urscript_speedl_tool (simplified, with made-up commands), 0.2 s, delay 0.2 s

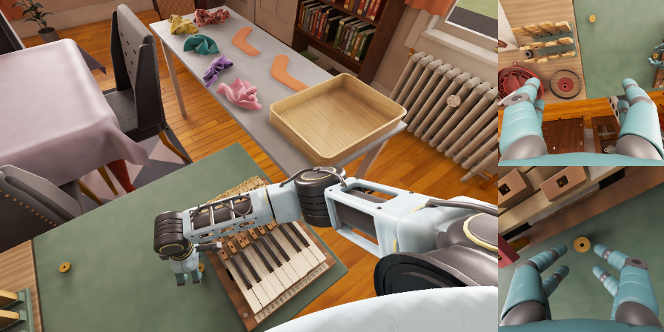R -153 690 192, 0 100 -1, 15 -1 -99, 37, tips 19 -27 131, 19 26 131, -19 26 131, -19 -27 131. L -488 357 18, 0 100 0, 91 0 41, 112, tips 19 66 131, 19 -66 131, -19 -66 131, -19 66 131. Base. Camera 728, 0 79 61, 100 0 0

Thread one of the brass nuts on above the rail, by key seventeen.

right: speedl(in_tool([0.002, -0.001, -0.001, 0.00, 0.00, 0.00]), a=5)
right: rq_move(171)
right: set_thumb([0.000, 0.000, 0.000])
right: set_index([0.000, 0.000, 0.000])
right: set_middle([0.000, 0.000, 0.000])
right: set_ring([0.000, 0.000, 0.000])
left: speedl(in_tool([0.000, 0.000, 0.000, 0.00, 0.00, 0.00]), a=5)
left: rq_move(0)
left: set_thumb([0.000, 0.000, 0.000])
left: set_index([0.000, 0.000, 0.000])
left: set_middle([0.000, 0.000, 0.000])
left: set_ring([0.000, 0.000, 0.000])
set_base([0.000, 0.000, 0.00])
